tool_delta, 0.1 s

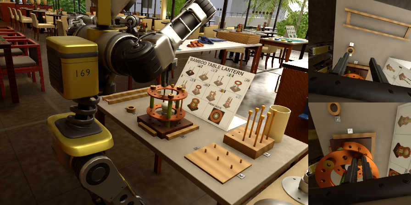R 76 351 1091, 3 100 1, 66 -2 75, 12. L -101 295 1238, 1 100 0, 79 -1 62, 51. Base. Camera 1297, 3 38 92, 100 -7 0

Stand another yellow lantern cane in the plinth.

R499500501500500500488 L500500500 B500500500
